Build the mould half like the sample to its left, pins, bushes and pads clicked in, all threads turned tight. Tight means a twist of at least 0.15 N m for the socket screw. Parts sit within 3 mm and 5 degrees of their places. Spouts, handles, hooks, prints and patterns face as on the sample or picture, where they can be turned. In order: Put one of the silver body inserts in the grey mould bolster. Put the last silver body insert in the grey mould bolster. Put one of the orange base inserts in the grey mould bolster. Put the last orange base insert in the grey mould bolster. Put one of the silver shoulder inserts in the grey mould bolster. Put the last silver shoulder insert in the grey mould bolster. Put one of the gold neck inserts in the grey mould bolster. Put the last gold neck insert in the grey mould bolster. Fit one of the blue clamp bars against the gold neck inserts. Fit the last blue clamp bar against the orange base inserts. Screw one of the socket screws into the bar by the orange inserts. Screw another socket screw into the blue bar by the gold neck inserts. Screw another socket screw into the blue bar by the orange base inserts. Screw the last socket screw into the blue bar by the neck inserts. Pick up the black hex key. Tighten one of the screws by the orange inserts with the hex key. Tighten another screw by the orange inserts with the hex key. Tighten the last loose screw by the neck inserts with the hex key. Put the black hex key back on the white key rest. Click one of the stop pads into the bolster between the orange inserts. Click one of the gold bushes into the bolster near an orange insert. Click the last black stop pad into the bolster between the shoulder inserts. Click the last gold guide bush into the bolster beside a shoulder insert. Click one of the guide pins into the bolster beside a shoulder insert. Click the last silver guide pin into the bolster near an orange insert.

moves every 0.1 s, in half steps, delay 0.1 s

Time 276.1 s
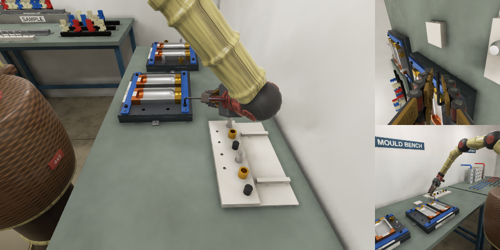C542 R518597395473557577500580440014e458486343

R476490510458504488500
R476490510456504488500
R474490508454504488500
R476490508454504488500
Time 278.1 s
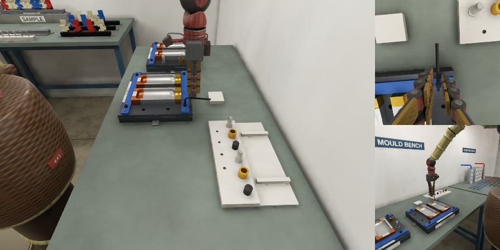C542 R504592401500600500500500400014e431452374

hold
hold
R500496498500502502500
R502498496500502506500
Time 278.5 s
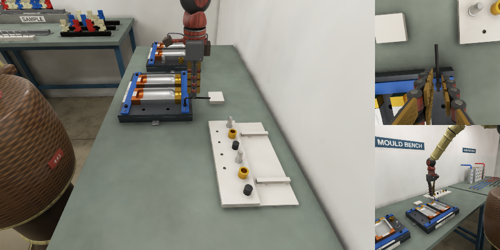C542 R504592401500600500500500400014e432452374

R508498496500502508500
R510500496500502510500
R508506496
R502516498500502504500
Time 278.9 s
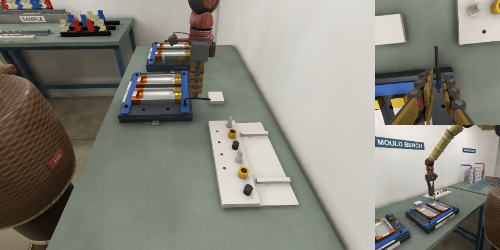C542 R507593401494600500498500400014e435455374

R496522498
R494524498
R496520498
R498512498
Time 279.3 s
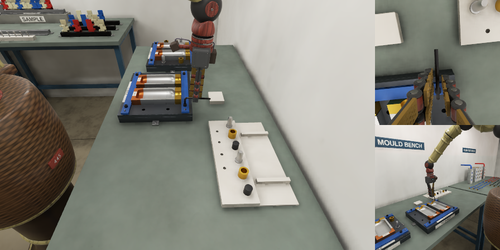C542 R506599401493600500498500400014e438458374

hold
R496498498
R496496498502500498486
hold
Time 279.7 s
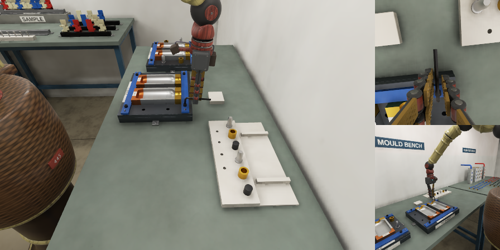C542 R506600401493600500498500400014e438459375

R498496498500500500500
hold
hold
hold
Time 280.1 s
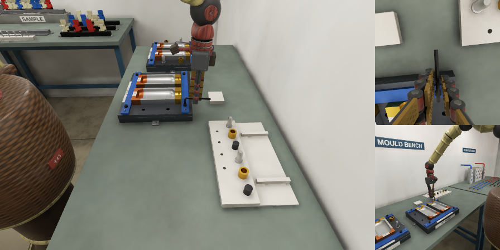C542 R506600401493600500498500400006e438459374

hold
hold
hold
hold
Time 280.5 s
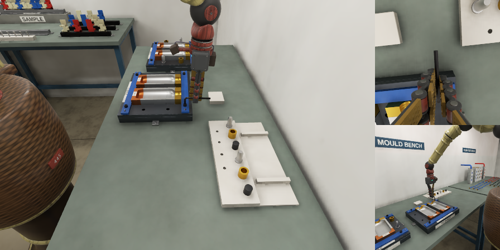C542 R506600401493600500498500400005e438459374

hold
hold
R496494496500510494500
R494494492500520488500
R490494486500538486500
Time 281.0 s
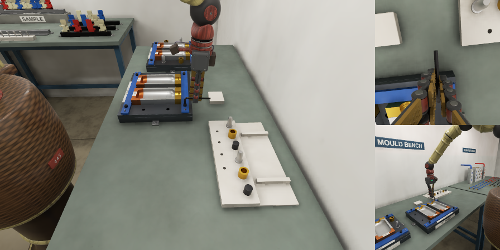C542 R506600400495600500495500400005e437458374

R488494482500554488500
R486496478498570492500
R482494476498578496500
R480496478498578498500
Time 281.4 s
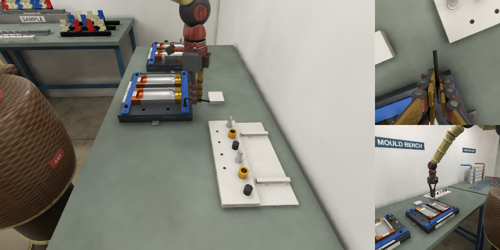C542 R505599397503600500459501409005e433454372

R480496480500572500500
R480494486500556500500
R482494488498540500500
R484496492498524502500
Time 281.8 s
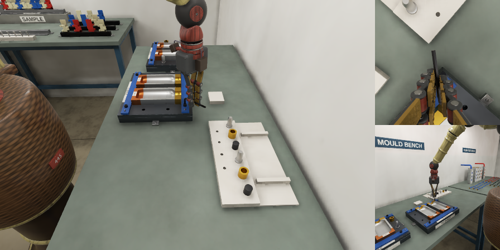C542 R504599395504600499429502430007e432453372

hold
hold
R490496498500498502500
R494496498500486502500
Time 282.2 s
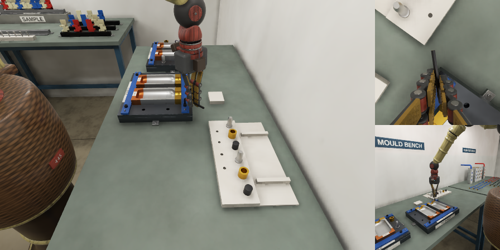C542 R503599394504600499424502434007e431453372

R496496500500480502500
R500494502500480502500
R498494502500484502500
hold
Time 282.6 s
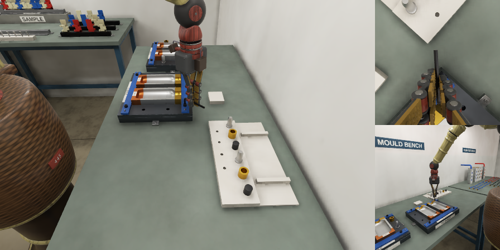C542 R503599395504600499433501426005e432453372

hold
hold
R498498498
R496496498
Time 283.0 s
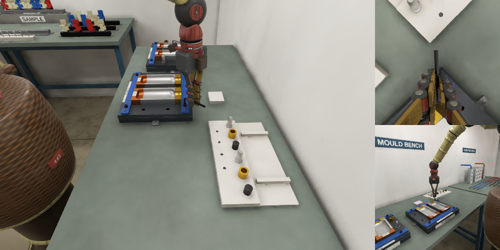C542 R504599395503600499436501423004e432453372

R496492498
R496488498
R496486498
R498490498
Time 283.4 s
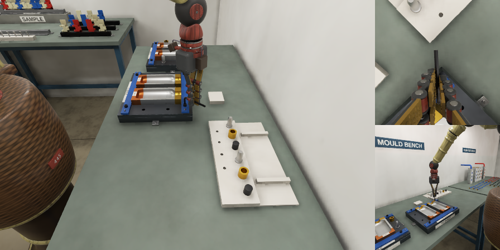C542 R503598395503600499436501423004e432453372

hold
hold
R498496498
hold
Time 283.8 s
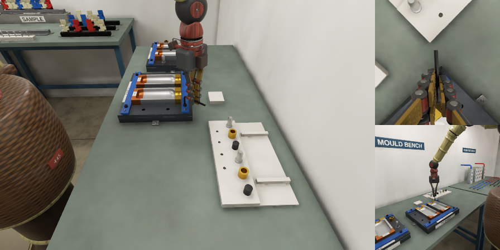C542 R504597395503600499436501423004e432453372

R496488498
R496480498
R494472500500494500500
R488468500500486500500
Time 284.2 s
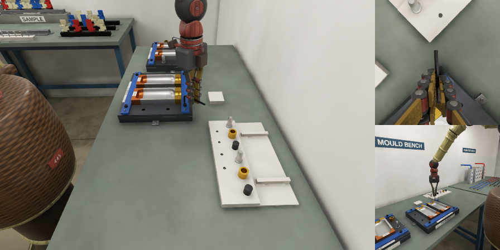C542 R503595395503600499436501423004e430451371

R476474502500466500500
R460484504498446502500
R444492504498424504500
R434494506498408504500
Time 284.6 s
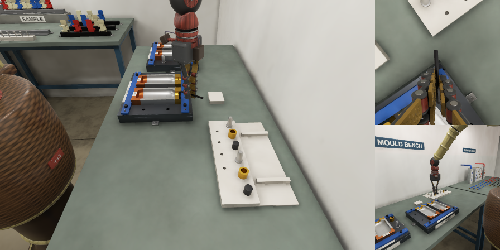C542 R499592396503600499455500411004e427448371

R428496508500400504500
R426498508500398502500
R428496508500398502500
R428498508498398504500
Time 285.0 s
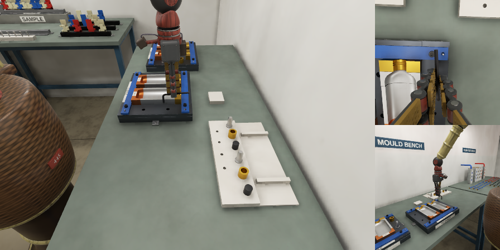C542 R484592398502600499530499404007e418442372

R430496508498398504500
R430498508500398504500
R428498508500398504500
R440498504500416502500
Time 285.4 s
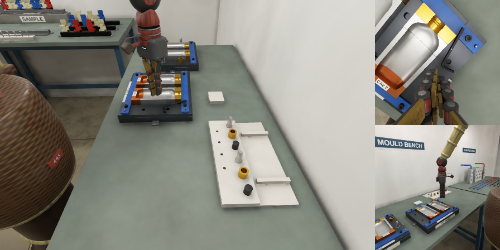C542 R469592400501600499585499448000e411438373

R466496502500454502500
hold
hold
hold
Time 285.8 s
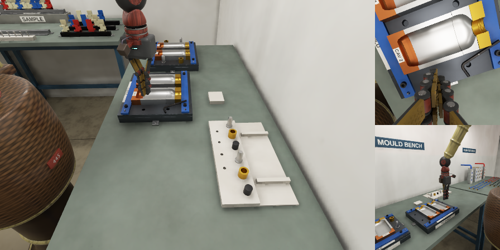C542 R463592401500600499597499475000e409437373

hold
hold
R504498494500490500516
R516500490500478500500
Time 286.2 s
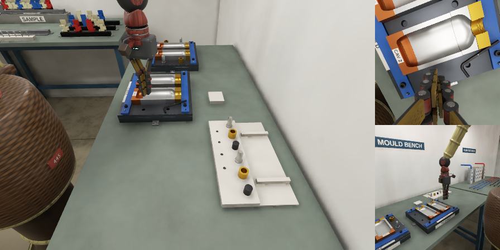C542 R464592401500600499597500475000e409437373

R536504484502458500500
R550508478502442500500
R556516476502434500500
R548524478500438500500
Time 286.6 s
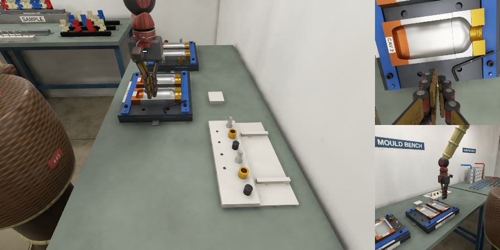C542 R472593398500600500600500507009e416441372

R532524486500456500500
R516518492500476498500
R504508496500490498500
R500500496
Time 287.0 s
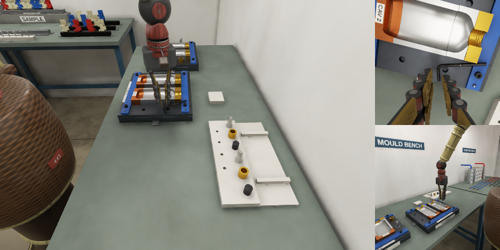C542 R478599395500600500594501534016e420445372

hold
hold
hold
hold
R496500498
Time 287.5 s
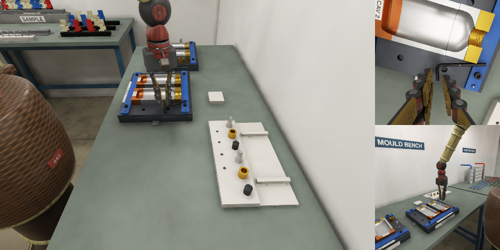C542 R478599395500600500594500535016e421445372

R496504498500502500500
R496510498
R498514498502502500497
R498520498
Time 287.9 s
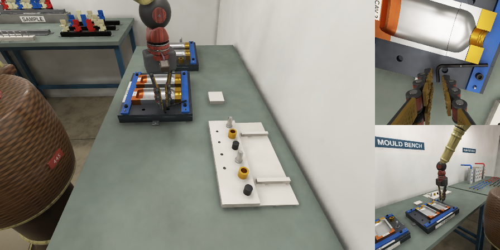C542 R478601395500600500594500534016e422446372

R498522498
R498520498
R498516498
R498510498
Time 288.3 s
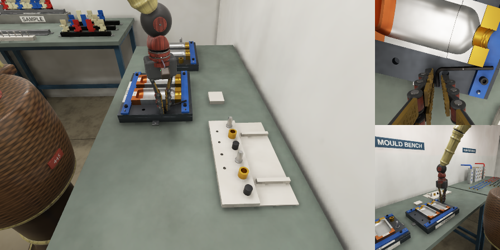C542 R478606395499600500594500533013e424449373

R498506498
hold
hold
hold
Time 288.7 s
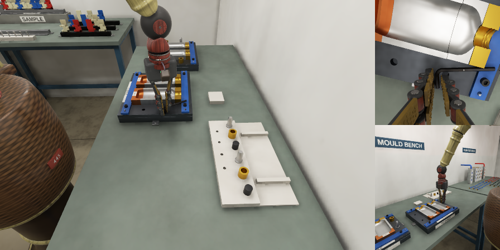C542 R478607395500600500594500533013e425450373

R498500498
R498500498500500500494
R498500498500500500494
R498500498500500500494
hold
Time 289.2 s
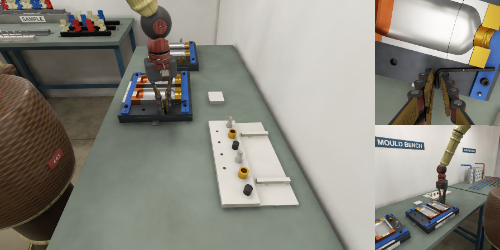C542 R478607395500600500594500533013e425450373

hold
R496498498500500500491
hold
hold
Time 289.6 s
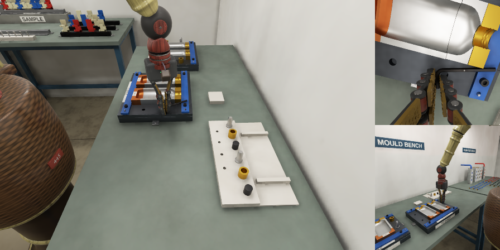C542 R479607395500600500594500533007e425450373

hold
hold
hold
hold
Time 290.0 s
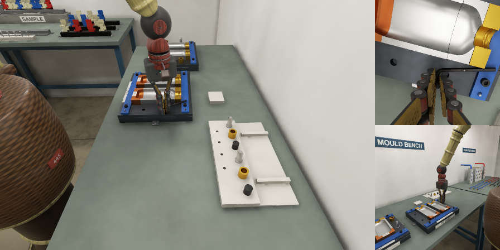C542 R478607395500600500594500533006e425450373

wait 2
R498492498
R498486498
R498472498
R498464498
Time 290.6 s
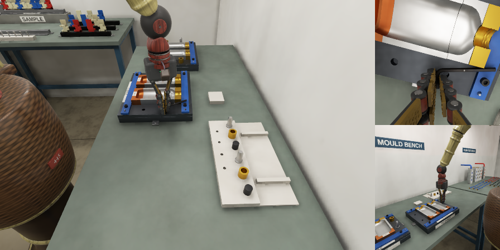C542 R478606395500600500594500533006e424449373

R498458498
R498462498
R498470498
R498482498
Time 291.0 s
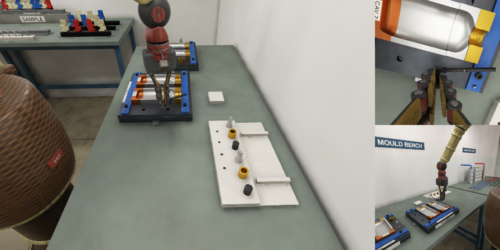C542 R478598395500600500594500533006e420444371

R498490498
hold
hold
R508496504500494500500
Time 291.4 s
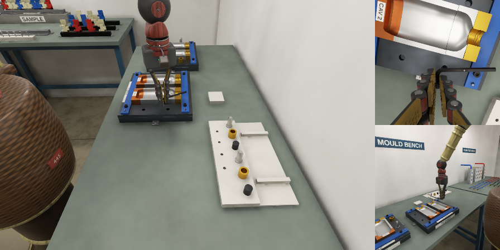C542 R478597395500600500594500533006e419444371

R522496512498484500500
R546496524496466500500
R566498536496450500500
R590496550496436500500
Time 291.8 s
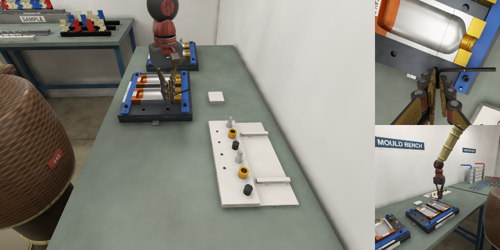C542 R487597400500600498585502553006e424448374

R602496556494426500500
R610496560494420502500
R610496560494420502500
R606496558496422502500
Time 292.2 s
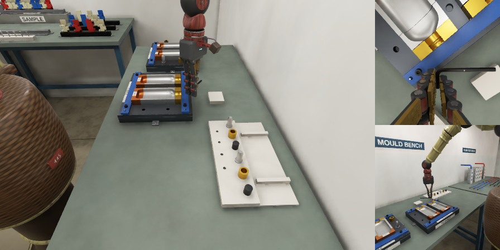C542 R507597410499600493551506586006e433456380

R600498554496426502500
R582510544496438504500
R560524534498454502500
R534540518500472500500
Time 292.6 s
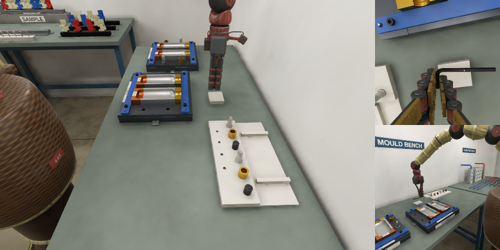C542 R526599421499599489505511599006e444472388

R514542508500486498500
R502534500
R498520500
hold
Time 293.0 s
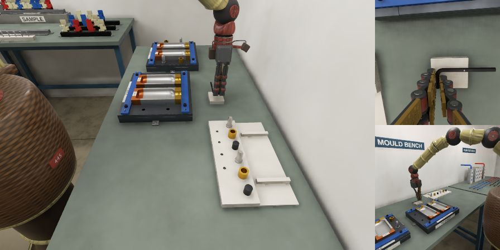C542 R530607423501599488496512599006e448481391

hold
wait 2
R496498496
R498500494
R498504494
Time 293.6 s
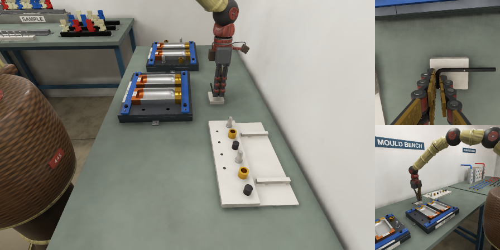C542 R530608423501599489496511599006e449482391

R498508494
R496512496
R496512498
R498508498
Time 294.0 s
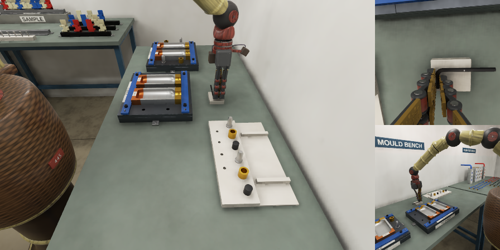C542 R530610422501599489496511599006e449483391

R498504498
hold
hold
hold
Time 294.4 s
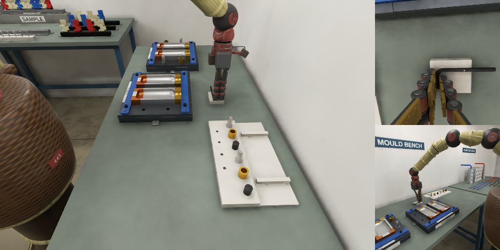C542 R530611422501599489496511599006e450484391

R496502498500500500510
R496502498500500500507
hold
hold
hold
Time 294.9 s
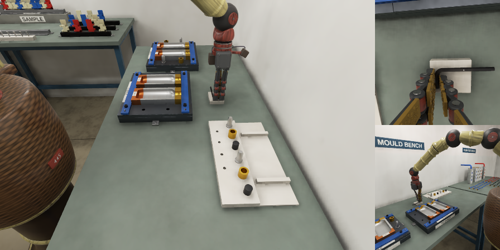C542 R530611422501599489496511599011e450484391

hold
R496500496
R496494496
R496486498
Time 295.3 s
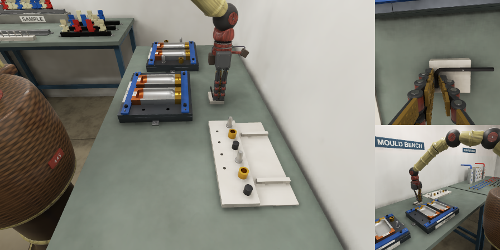C542 R530611422501599489496511599013e449484391

R496474500
R496468502
R496472500
R498484498
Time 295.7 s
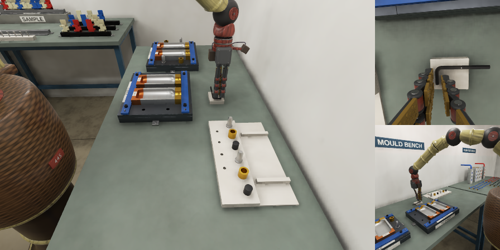C542 R530607423501599489496511599013e448481391

hold
R498496498
hold
hold
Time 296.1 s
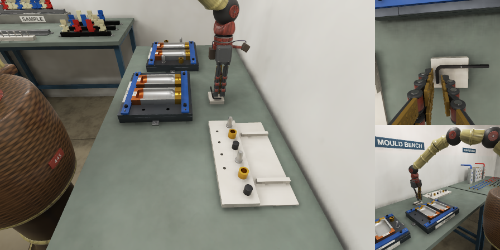C542 R530606423501599489496511599013e448481391

hold
R496496502500508496500
R494496506498522490500
R488496516498542480500
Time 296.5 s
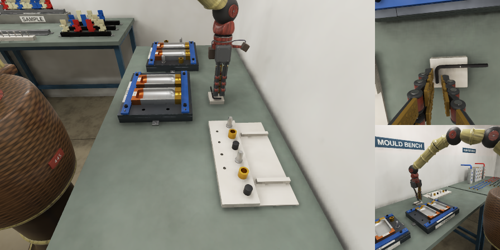C542 R529606424503599488503512599013e447480391

R482494522498560472500
R480492528500572466500
R480492528504578462500
R480494528508580460500
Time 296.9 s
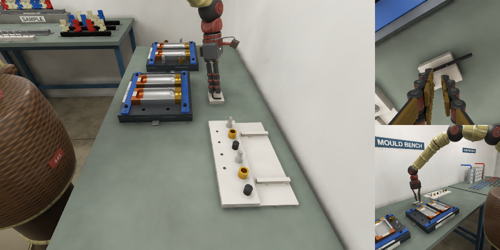C542 R526606429518597483550506586013e441475396

R482494528512578458500
R482494530514576458500
R480494530518574456500
R480492530522574456500
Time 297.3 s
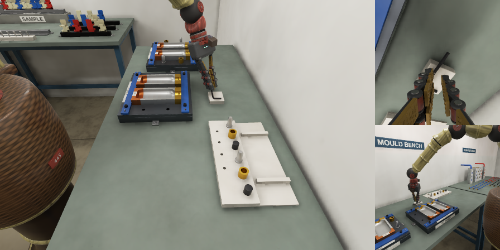C542 R523605436536591478585478548013e433475402

R482498526524566460500
R486504522522556464500
R488512514516538474500
R492512506510522486500
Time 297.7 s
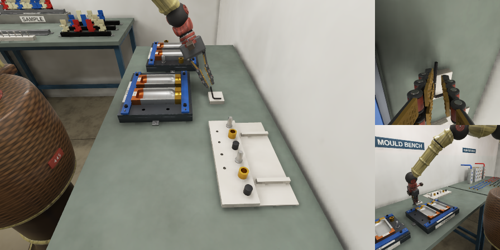C542 R520607441548584474588453509013e427478407

R496508500504510494500
Re498524500
hold
hold
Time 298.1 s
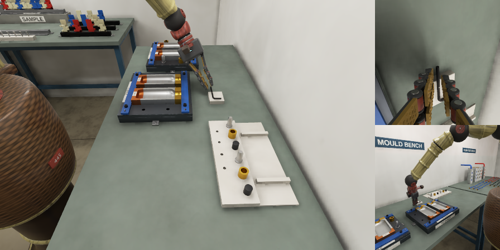C542 R520608441549583473587450504013e427480407

hold
hold
R498498502
R500498504
R500498510
